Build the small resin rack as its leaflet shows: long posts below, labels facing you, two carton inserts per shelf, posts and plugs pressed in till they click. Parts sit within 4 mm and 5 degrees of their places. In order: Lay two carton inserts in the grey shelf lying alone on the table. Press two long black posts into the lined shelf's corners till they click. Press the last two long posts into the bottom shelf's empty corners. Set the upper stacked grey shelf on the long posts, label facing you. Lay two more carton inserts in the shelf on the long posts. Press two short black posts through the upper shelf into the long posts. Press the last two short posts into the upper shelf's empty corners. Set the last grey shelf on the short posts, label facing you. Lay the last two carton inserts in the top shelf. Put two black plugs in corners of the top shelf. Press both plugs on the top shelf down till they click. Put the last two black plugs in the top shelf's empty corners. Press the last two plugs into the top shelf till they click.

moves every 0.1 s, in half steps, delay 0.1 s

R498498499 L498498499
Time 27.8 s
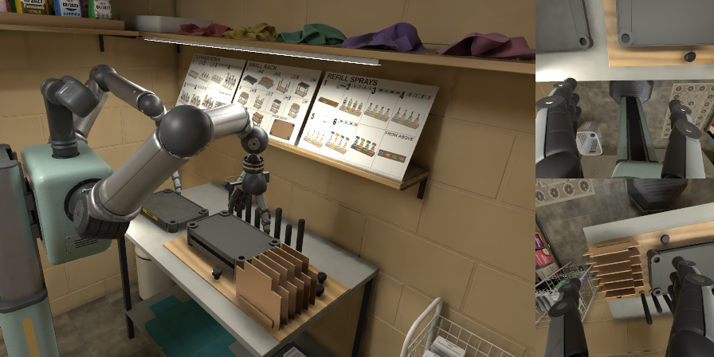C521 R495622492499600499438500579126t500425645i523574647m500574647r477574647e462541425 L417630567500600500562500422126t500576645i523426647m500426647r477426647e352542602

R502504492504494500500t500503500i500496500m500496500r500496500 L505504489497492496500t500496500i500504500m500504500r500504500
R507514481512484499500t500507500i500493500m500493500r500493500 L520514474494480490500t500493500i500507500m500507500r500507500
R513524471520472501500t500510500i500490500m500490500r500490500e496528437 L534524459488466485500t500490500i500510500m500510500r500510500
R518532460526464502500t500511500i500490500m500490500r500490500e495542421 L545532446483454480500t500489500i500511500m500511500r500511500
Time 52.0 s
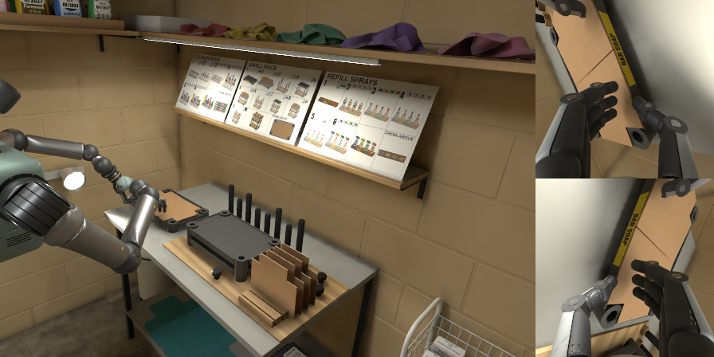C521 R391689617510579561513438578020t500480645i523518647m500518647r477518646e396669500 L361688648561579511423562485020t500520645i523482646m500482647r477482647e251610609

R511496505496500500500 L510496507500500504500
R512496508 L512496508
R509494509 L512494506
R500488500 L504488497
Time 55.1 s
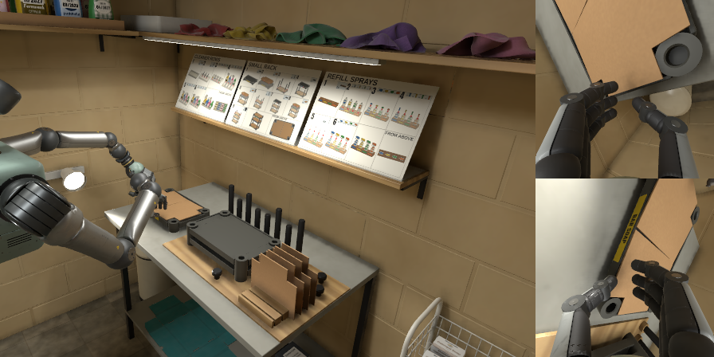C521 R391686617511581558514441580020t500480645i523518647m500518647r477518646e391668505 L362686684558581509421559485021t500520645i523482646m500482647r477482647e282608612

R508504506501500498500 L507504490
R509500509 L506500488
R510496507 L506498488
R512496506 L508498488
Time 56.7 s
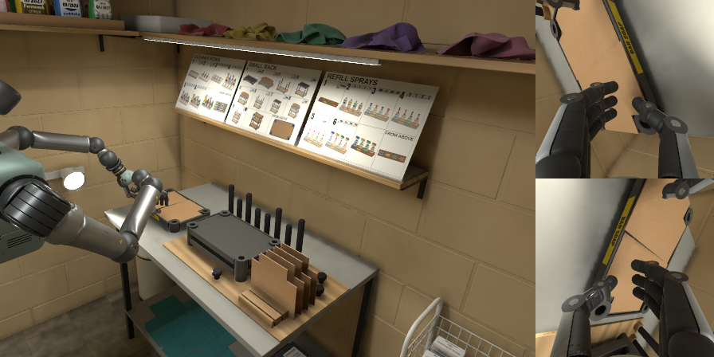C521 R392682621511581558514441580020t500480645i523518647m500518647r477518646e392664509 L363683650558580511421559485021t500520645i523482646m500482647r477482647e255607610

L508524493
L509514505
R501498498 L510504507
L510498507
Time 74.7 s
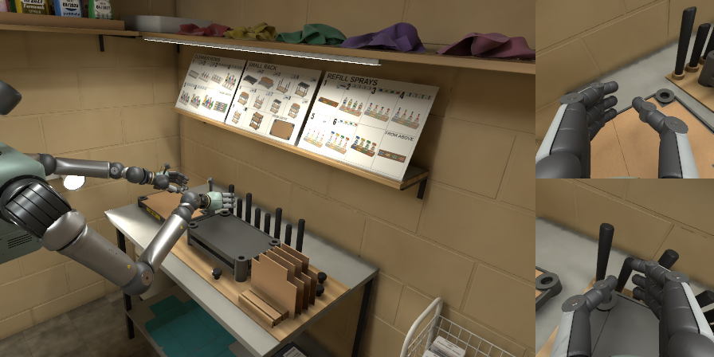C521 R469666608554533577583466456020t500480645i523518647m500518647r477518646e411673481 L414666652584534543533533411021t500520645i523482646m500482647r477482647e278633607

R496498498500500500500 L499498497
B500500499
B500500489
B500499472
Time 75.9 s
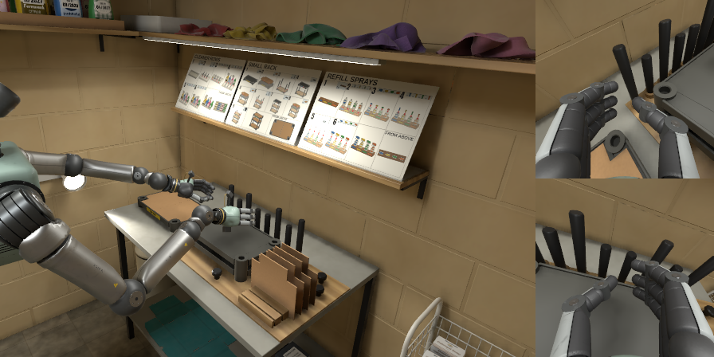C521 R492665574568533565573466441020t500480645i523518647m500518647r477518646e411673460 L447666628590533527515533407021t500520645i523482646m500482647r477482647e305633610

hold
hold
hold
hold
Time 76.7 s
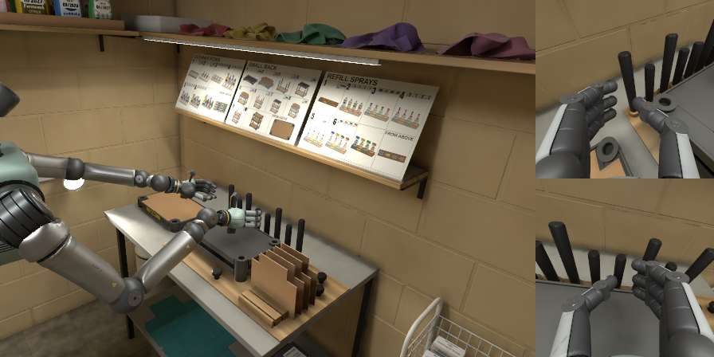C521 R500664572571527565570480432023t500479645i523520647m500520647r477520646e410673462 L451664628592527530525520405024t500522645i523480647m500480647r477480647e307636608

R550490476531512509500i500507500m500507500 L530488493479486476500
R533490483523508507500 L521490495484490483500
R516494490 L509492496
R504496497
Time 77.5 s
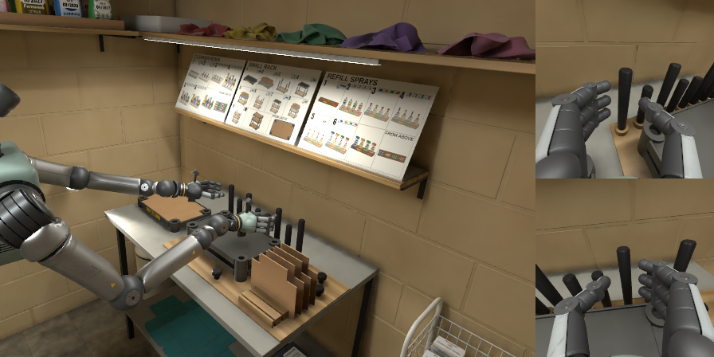C521 R511663567575518563564500424040t500470645i523528647m500528647r477528647e408673465 L457662627592517535536500407040t500530645i523472647m500472647r477472647e314644602

hold
hold
R497498501 L497498501
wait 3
R514500512501500498500e519484512 L518500505498500499500
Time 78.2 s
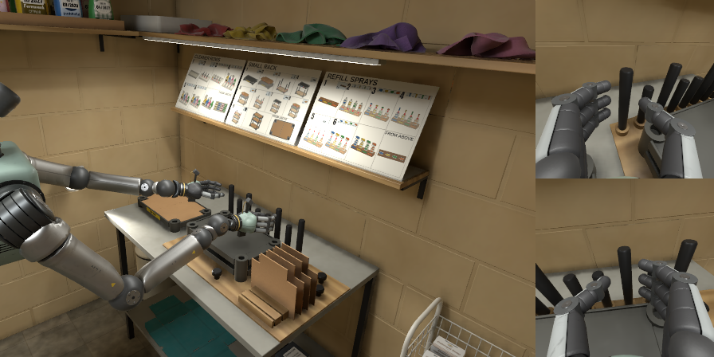C521 R511663568575518563564500424040t500470645i523528647m500528647r477528647e408673465 L457662628592517535536500407040t500530645i523472647m500472647r477472647e314644602

R531504527 L535504511e544508475
R535506529 L538506513499500497500e547514470
R528506525500498500500 L532508512e542506474
R521504520 L528502512
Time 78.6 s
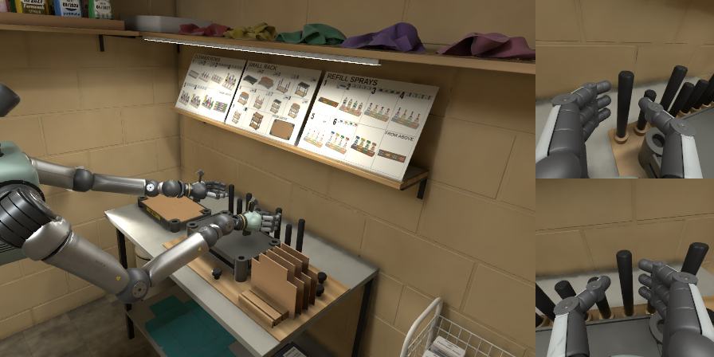C521 R516664572575517563564500424040t500470645i523528647m500528647r477528647e412669469 L463663630592516535535499407040t500530645i523472647m500472647r477472647e320645598

R519500516 L524498510
R511500510 L516498504
L504498500
hold
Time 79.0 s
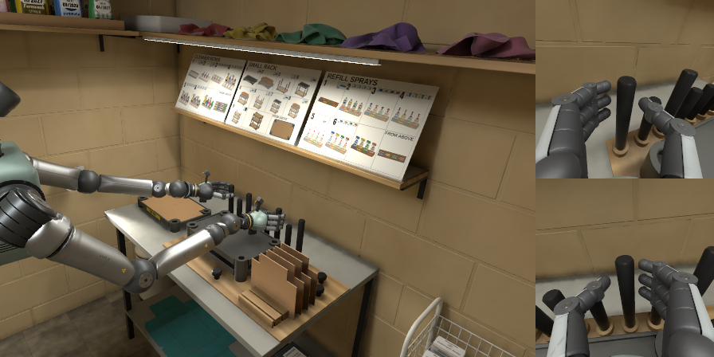C521 R521665576575517564565500424040t500470645i523528647m500528647r477528647e415664474 L469664632592516535535499406040t500530645i523472647m500472647r477472647e327644595

R496496498
hold
hold
hold
R499498497
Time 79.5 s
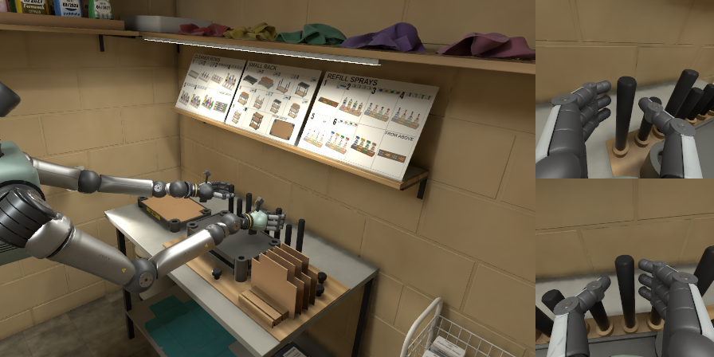C521 R521665576575517564565500424040t500470645i523528647m500528647r477528647e415664474 L469664632592516535536499407040t500530645i523472647m500472647r477472647e327644595

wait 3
Rt500504500i500496500m500496500r500497500 Lt500496500i500504500m500504500r500504500
Rt500506500i500495500m500495500r500495500 Lt500494500i500505500m500505500r500505500
Ri500495500m500495500 Li500505500m500505500r500505500
Rt500506500i500495500m500495500r500495500 Lt500494500i500505500m500505500r500505500
Rt500506500i500495500m500495500r500495500 Lt500494500i500505500m500505500r500505500
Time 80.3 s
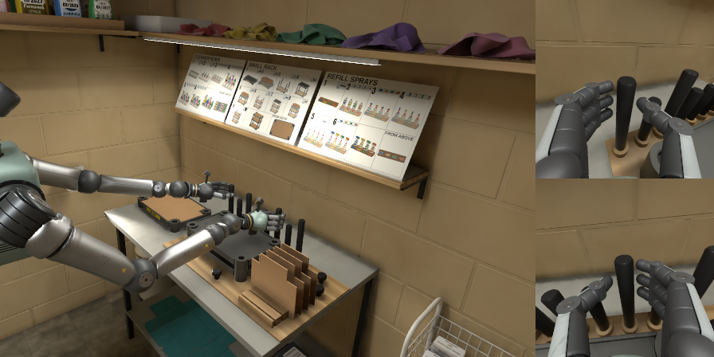C521 R521665576575517564565500424032t500474645i523524647m500524647r477524646e415664474 L469664632592516535536499407032t500525645i523476647m500476647r477476647e327644595

Rt500506500i500495500m500495500r500495500 Lt500494500i500505500m500505500r500505500
Rt500506500i500495500m500495500r500495500 Lt500494500i500505500m500505500r500505500
Rt500503500i500495500m500495500r500495500 Lt500499500i500505500m500502500r500505500
Rt500502499i500499500m500499500r500499500 Lt500498499i500501499r500501499
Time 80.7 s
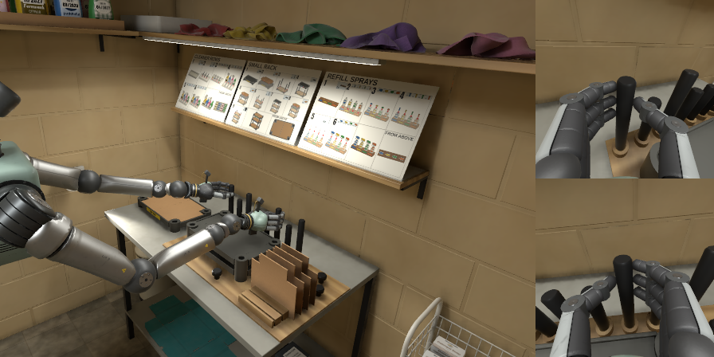C521 R521665576575517564565500424022t500479645i523519647m500519647r477519647e415664474 L469664632592516535536499407022t500521645i523481647m500481647r477481647e327644595

Rt500513495i500494498m500494498r500495498 Lt500487495i500506498m500507498r500506498
Rt500524488i500489495m500489495r500490495 Lt500475489i500511496m500512496r500511496
Rt500531484i500484494m500484494r500485494 Lt500469483i500515494m500516493r500515494
R498488499i500485494m500484494 L498490499t500470484i500516494m500516493r500515494
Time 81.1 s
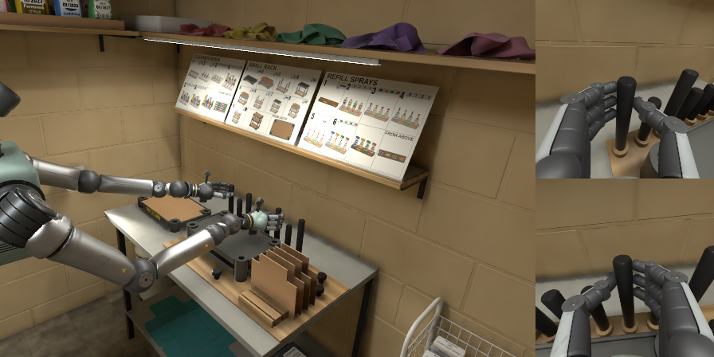C521 R521665576575517564565500424020t500481645i523517647m500518647r477518646e415664474 L469664632592516535536499407020t500519645i523482647m500482647r477482646e327644595

R498472499i500484494r500485495 L498474499t500471485m500517493r500516494
R498460499 L498460499
R496460498t500527486i500483493m500484494 L496458498
R499452502 L497458501
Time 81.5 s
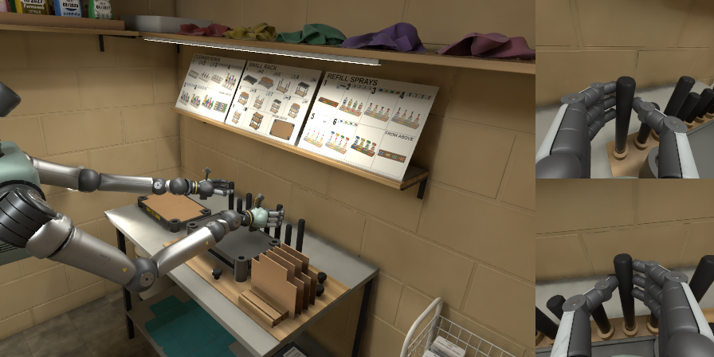C521 R521661576575518564565500424017t500483644i523518647m500517646r477516646e415664474 L469660632592516535536499407019t500518644i523482646m500482647r477482646e326643596

R501440512500496500500 L496454507500498500500
R503432521500492500500 L496456512499496502500
R504440527500492500500 L495466515499494502500
R503456521500494500500 L495478513e509500496
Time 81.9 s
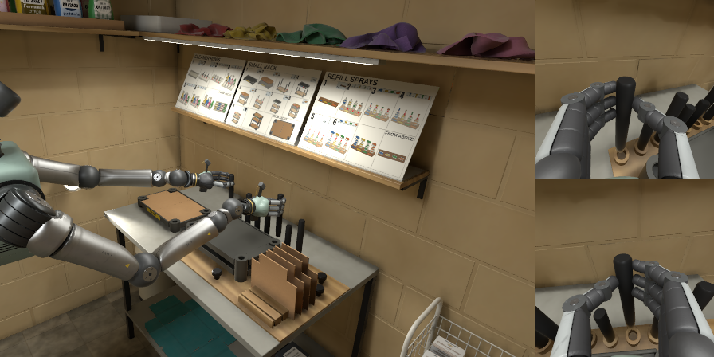C521 R521649579573518566567500426017t500483644i523518647m500517646r477516646e418660477 L469651634592517536537499407019t500518644i523482646m500482647r477482646e326640598

R499478511
R497494501500498500500
hold
hold
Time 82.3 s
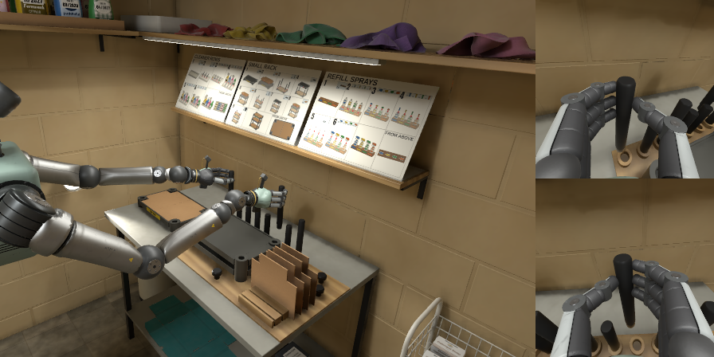C521 R522644582571518568569500428017t500483644i523518647m500517646r477516646e420656479 L468649636591517538539498408019t500518644i523482646m500482647r477482646e326640598

hold
B500500501
B500500509
B500500523
R496496500 L496496500 B499501539
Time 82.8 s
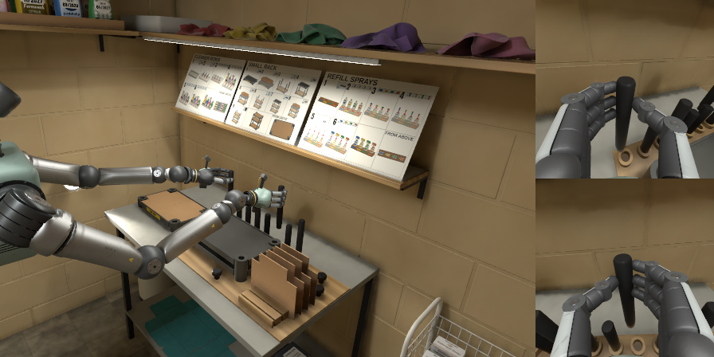C521 R521644584570518569570500429017t500483644i523518647m500517646r477516646e420656480 L467648637591517539540499408019t500518644i523482646m500482647r477482646e325640598

B499501552
B499501561
B499501566
B499501568
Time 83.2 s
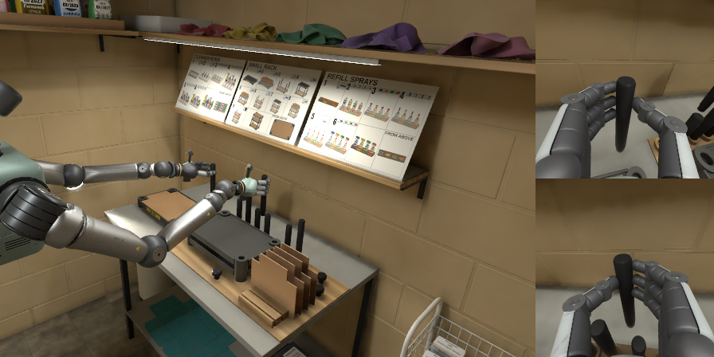C521 R502644614559518579580500440017t500483644i523518647m500517646r477516646e418656496 L440648659584517552553499415019t500518644i523482646m500482647r477482646e306640598

B499501563
B499501553
B499501541
B499500525
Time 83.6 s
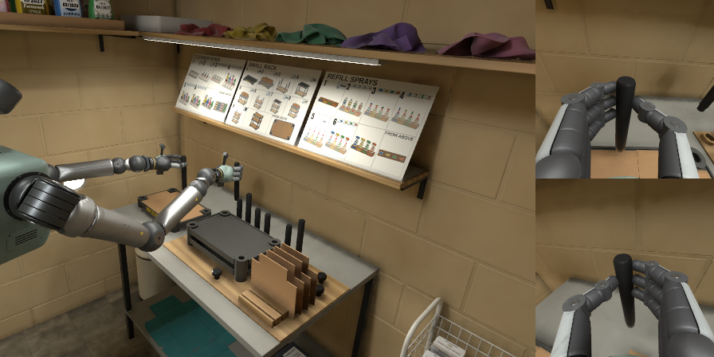C521 R471644648543518588590500456017t500483644i523518647m500517646r477516646e411656516 L402648680573517567568498427019t500518644i523482646m500482647r477482646e282640595

B500500511
hold
hold
hold
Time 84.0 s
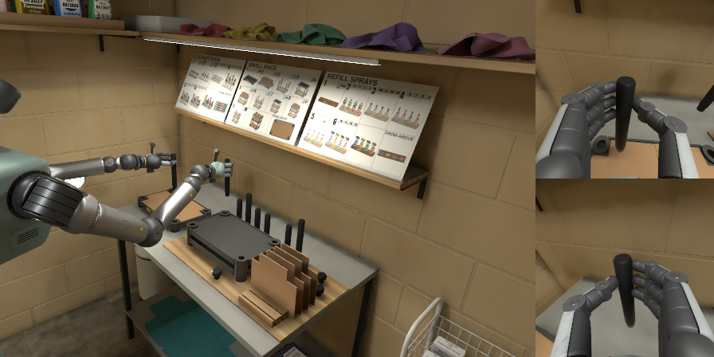C521 R463644655539518590592500460017t500483644i523518647m500517646r477516646e409656521 L393648684569517570571499430019t500518644i523482646m500482647r477482646e276640594

hold
hold
Rt500526487i500482492m500483493r500487495
hold
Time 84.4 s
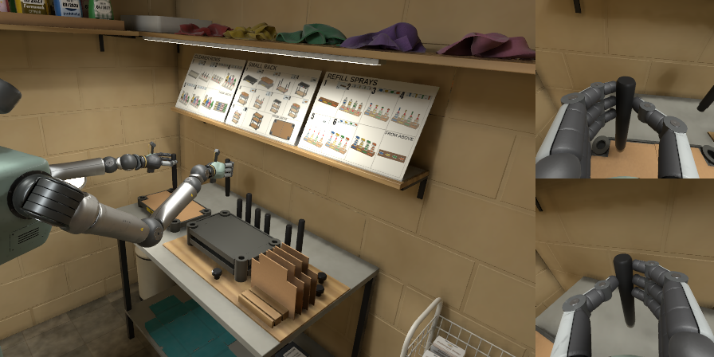C521 R463644655539518590592500460017t500483644i523518647m500517646r477516646e409656521 L393648684569517570571499430019t500518644i523482646m500482647r477482646e276640594

hold
R496498496 L498498499
R482504482500496500500 L495498506500496500500
R466510469500490500500 L490498515502494501500
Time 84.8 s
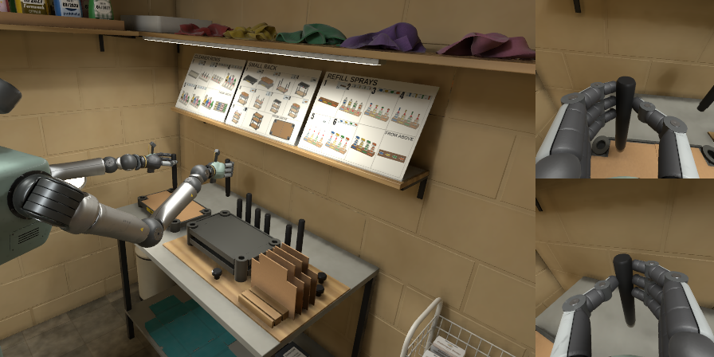C521 R463644655539518590592500460017t500483644i523517646m500517646r477516646e409656521 L393648684569517570571499430019t500518644i523482646m500482647r477482646e276640594

R453516456500486500500 L487500522502492501500
R441520448500484500500 L484502528502490501500
R436522445500482500500 L480504530500488500500
R439522447500482500500e492540449 L481504529500488500500t500472486i500517493m500518493
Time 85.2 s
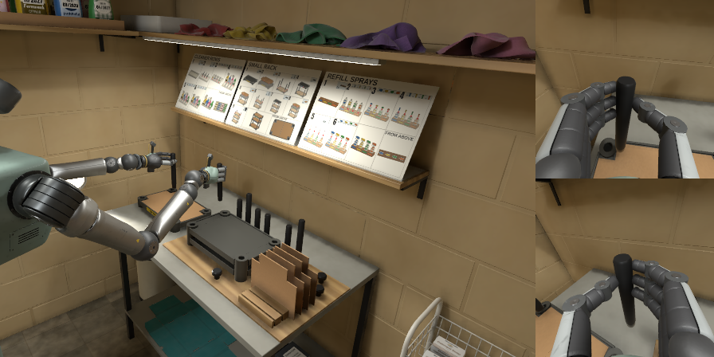C521 R452648647530518594595500469017t500483644i523517646m500517646r477516646e406666512 L390649689565517574575500434019t500518644i523482646m500482647r477482646e278640594

R453516460502486501500e496526460 L485502521502490501500
R469510473502490501500 L489500512502494501500
R484502487 L493500505
R494500495
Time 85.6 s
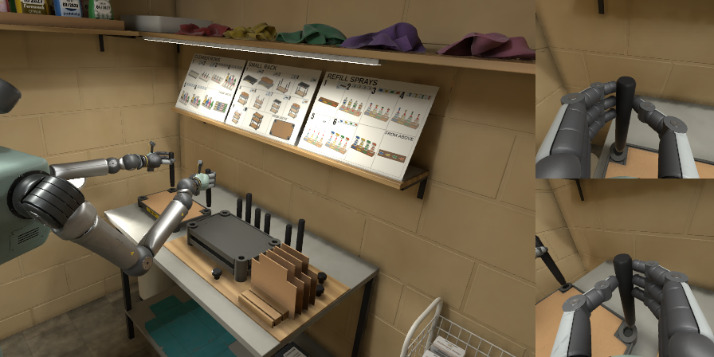C521 R442651638521518596598500479017t500483644i523517646m500517646r477516646e404673503 L387650695560517579580500439019t500518644i523482646m500482647r477482646e280639594

hold
L499496497
R499498497
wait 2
L497496496
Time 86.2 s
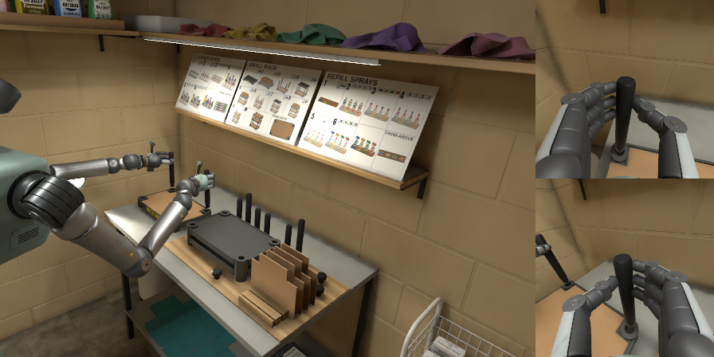C521 R441652638520518596598500480017t500483644i523517646m500517646r477516646e404673502 L387650695559517579580500440019t500518644i523482646m500482647r477482646e281639594

hold
hold
hold
R498506495499500502500 L500510500
R496516491500500504500 L502520501497500501500
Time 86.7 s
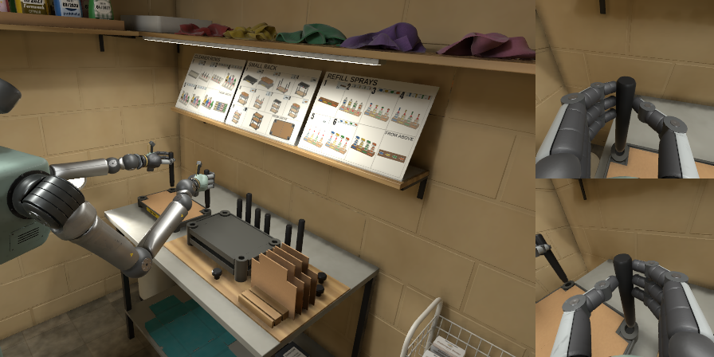C521 R441652638520518596598500480017t500483644i523517646m500517646r477516646e404673502 L387650695559517579580500440019t500518644i523482646m500482647r477482646e280639594

R496520494500500504500 L503522499
R497518496 L499518497
R496516498 L499518497
R496516498 L499514497
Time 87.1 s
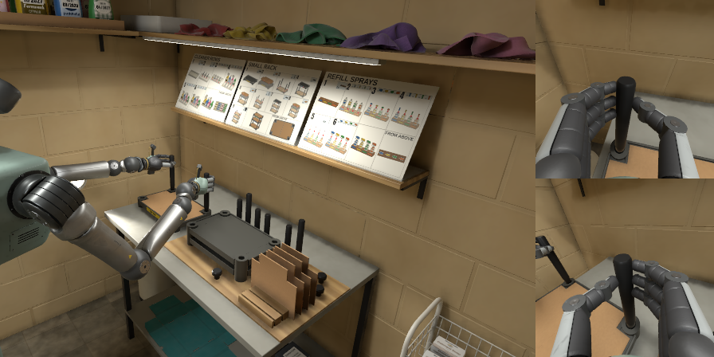C521 R441656637519519596598503480017t500483644i523517646m500517646r477516646e403675501 L387655695559518578580500440019t500518644i523482646m500482647r477482646e282640593

L497508496
R499502497
hold
hold
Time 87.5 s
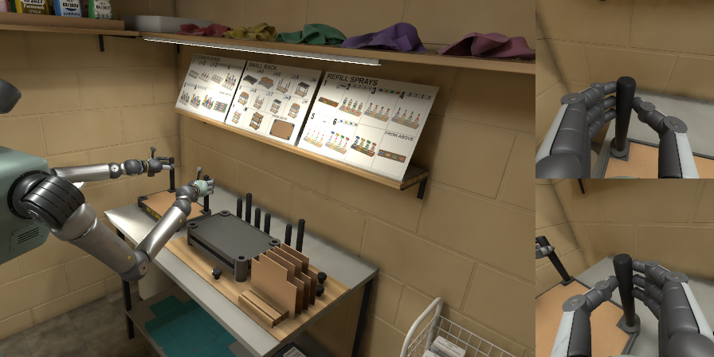C521 R441658637519519596598502480017t500483644i523517646m500517646r477516646e402675500 L387658696559518578580500440019t500518644i523483646m500482647r477482646e283641592

R501508498 L499508497
R501520498 L499520497
R498526499 L499524497t500473487i500516494r500517493e514500498
R496524498 L499522497
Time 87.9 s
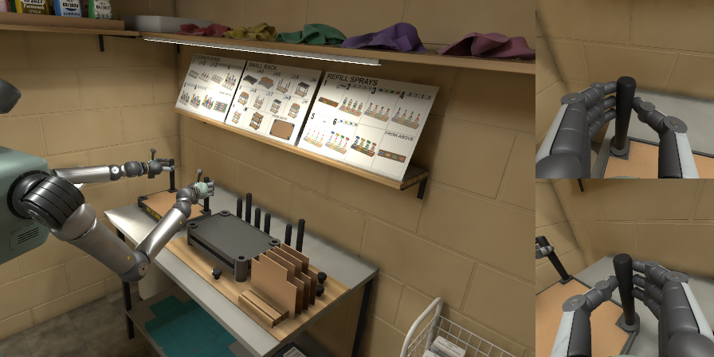C521 R441661637519518596598503480017t500483644i523517646m500517646r477516646e402676500 L387660696559517579580500440019t500518644i523483646m500482647r477482646e284642591

R498526499 L499524497499500502500
hold
hold
hold
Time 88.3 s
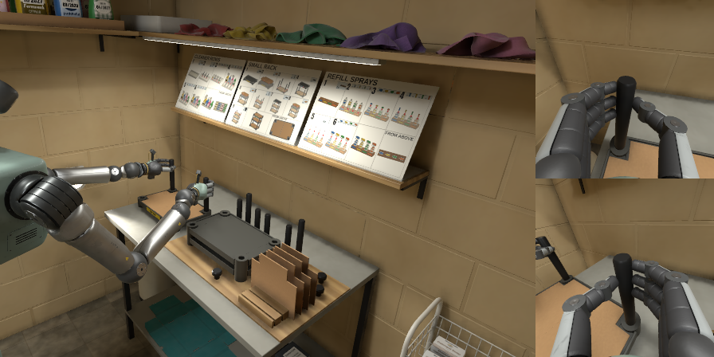C521 R440661637519516597598502480017t500483644i523517646m500517646r477516646e401676499 L387660695559516579580500440019t500518644i523483646m500482647r477483646e285642591

R501506498 L501506498
R499492497 L499492497
R499490497 L501490498
hold
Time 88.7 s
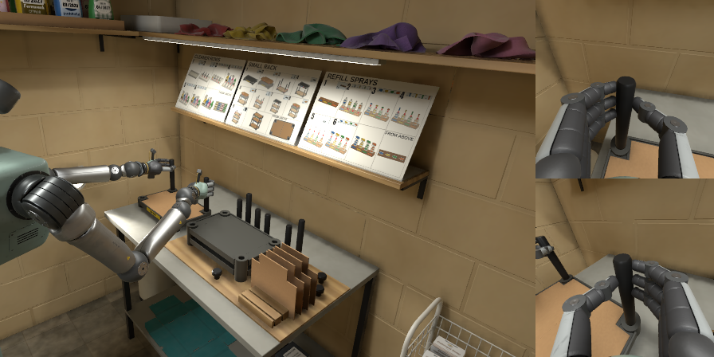C521 R441661637519519596598503480017t500483644i523517646m500517646r477516646e401676500 L387660696559518578580500440019t500518644i523482646m500482647r477483646e284642592

L498490495
hold
hold
R498496499t500525488
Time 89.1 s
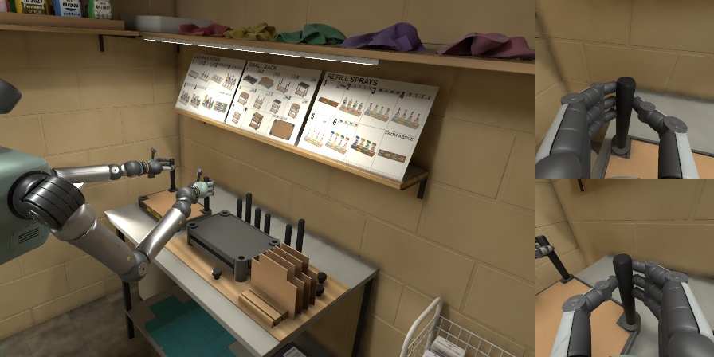C521 R441660637520519596598502480017t500483644i523517646m500517646r477516646e402676500 L387659696559518578580500440019t500518644i523482646m500482647r477483646e283641592

hold
R498500499 L499500497
R499504497 L499504497
R499504497 L498504495
hold
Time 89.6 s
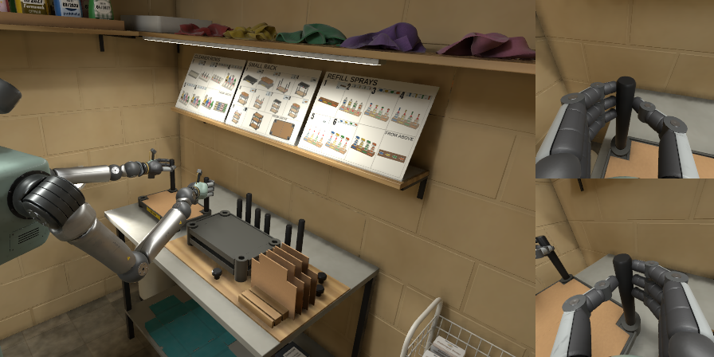C521 R441661637519518596598502480017t500483644i523517646m500517646r477516646e401676500 L387660696559518578580500440019t500518644i523482646m500482647r477483646e283642592

hold
R498500499 L499500497
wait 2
Rt500513495i500491497m500491497r500494498 Lt500486494i500509497m500509497r500508497
Rt500499500i500499500m500499500r500499500 Lt500501500i500501500m500501500r500501500
Ri500501500m500501500r500501500 Li500499500m500499500r500499500
hold
Rt500500499i500501500m500501500r500501500 Lt500500499i500499500m500499500r500499500
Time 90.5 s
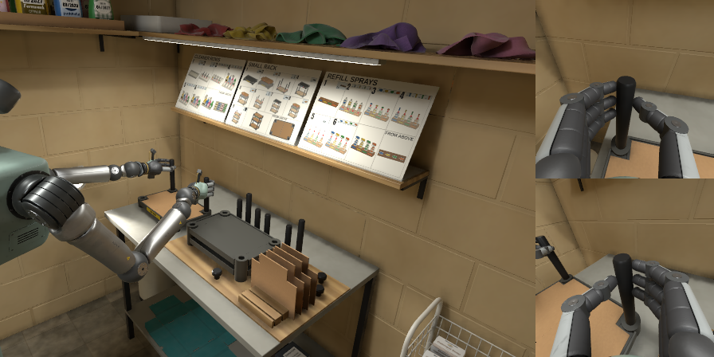C521 R441661637519519596598502480021t500480644i523519647m500519647r477518646e401676500 L387660695559518578580500440023t500520645i523480647m500480647r477481647e283642592

R498500499t500499500m500501500r500501500 Lt500501500r500499500
Rt500495500i500504500m500505500r500505500 Lt500505500i500496500m500496500r500495500
Rt500490500i500509499m500509499r500510500 Lt500510500i500491499m500491499r500491499
Ri500509499r500511500 Li500490499m500491499r500492500
Rt500493500i500506500m500505500r500507500 Lt500506500i500495500m500495500r500495500
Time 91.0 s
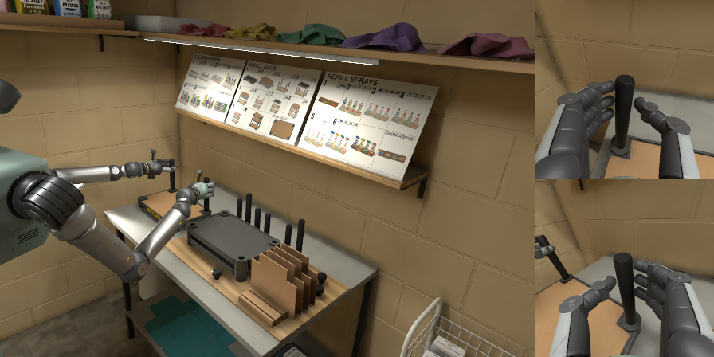C521 R441661637519519596598503480028t500477644i523523647m500523647r477522646e401676500 L387661695559518578580500440030t500524645i523477647m500476647r477477646e284642592

Rr500502500 Lm500499500
Ri500500501
R498496490 L493496492
R495494475 L484494478
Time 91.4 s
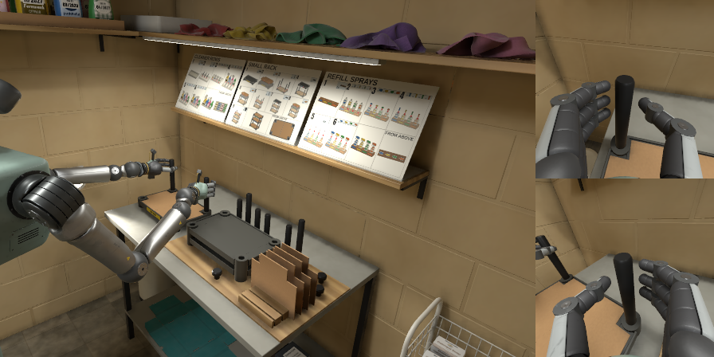C521 R441661637519519596598503480040t500470644i523529647m500528647r477528646e401676500 L387660695559518578580500440040t500529645i523471646m500471647r477472646e283642592

R490490457 L473490464
R488484445e503516459 L466488452e441516502
R500482446500504500500 L472490439500498500500e445516497
R522476462498508499500 L490496426500496500500e464522491
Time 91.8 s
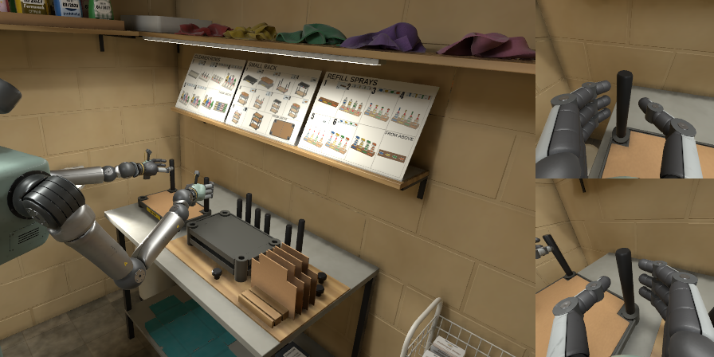C521 R439660629520519596598503480040t500470644i523528647m500528647r477528646e401679493 L382659689559518579580500440040t500529645i523472646m500472646r477472646e273645592

R539472480496512500500 L508502417500494500500e485524486
R553468493495516502500 L521504410498492499500e503524486
R557466498496518500500 L526504408498490499500e516522486
R559464498496520500500 L528506404500490500500e525520486
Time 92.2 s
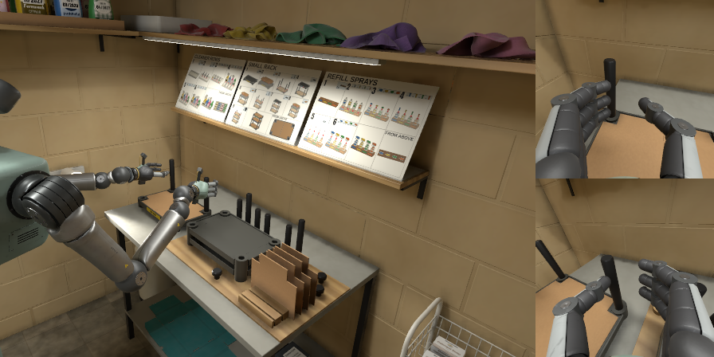C521 R447654623528521594596502471040t500470644i523528647m500528647r477528646e403678492 L383659671556518581582500443040t500529645i523472646m500472646r477472646e267650589

R553468498497518501500 L525504414500492500500e529512488
R542472497498514499500 L521502428500494500500
R528482498498510499500 L513500453
L505500480500498500500
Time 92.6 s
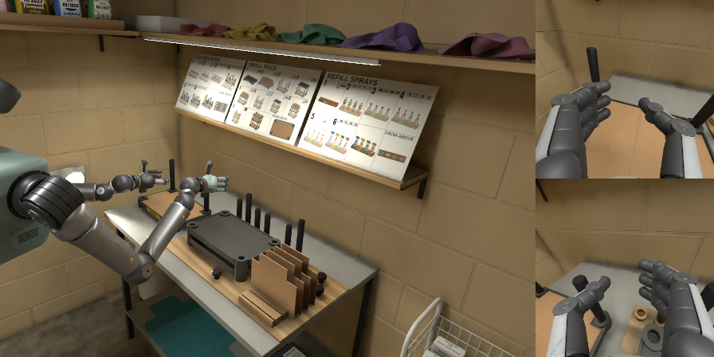C521 R459647623539523589591501459040t500470644i523528647m500528647r477528646e407674497 L388660653551519584586500448040t500529645i523472646m500472646r477472646e272653587

R500496500 L500500496500498500500
L498498499
hold
hold
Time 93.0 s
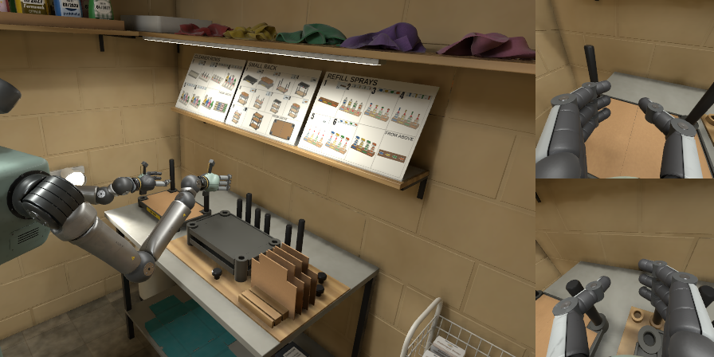C521 R460647623541524588590501457040t500470644i523528647m500528647r477528646e408674497 L389660651550519585586500450040t500529645i523472646m500472646r477472646e273654586

hold
R496498498
hold
R496496498
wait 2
B500500499
B500497491
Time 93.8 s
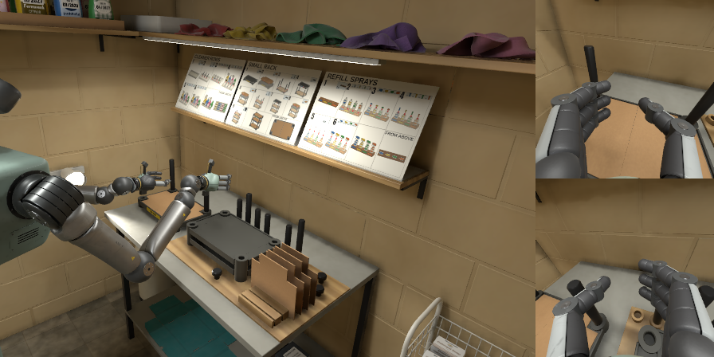C521 R460647623541524588590501457040t500470644i523528647m500528647r477528646e408674497 L389660651550519585586500449040t500529645i523472646m500472646r477472646e273653586

B501491476
B502485459
B502481445
R507502495 B502478438
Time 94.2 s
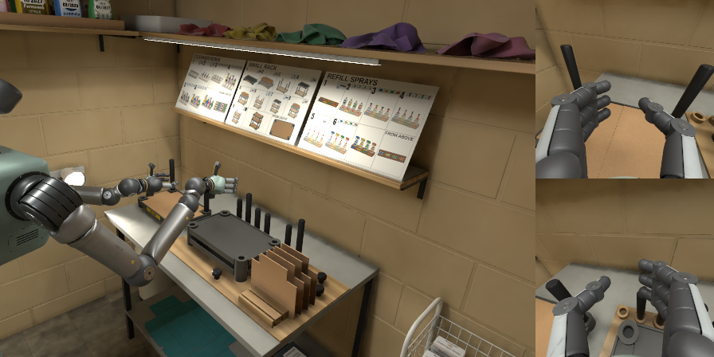C521 R473646612548524585587501451040t500470644i523528647m500528647r477528646e412674489 L403660644556519581582499443040t500529645i523472646m500472646r477472646e285653587

B502476435
B502477436
B501480442
B501485455
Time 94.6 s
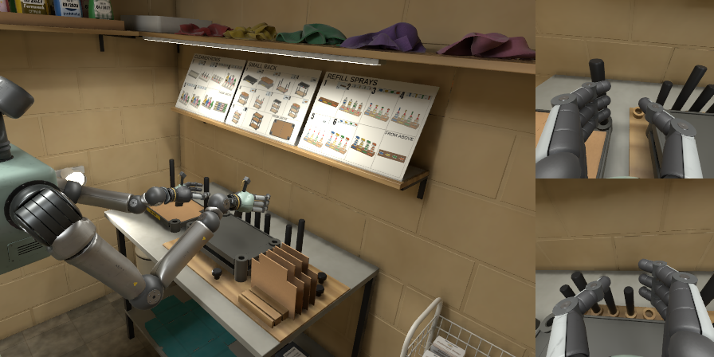C521 R507647572563524574576501435040t500470644i523528647m500528647r477528646e422674465 L445660618570519569570500429040t500529645i523472646m500472646r477472646e316653586

B501490470
B500495486
hold
hold
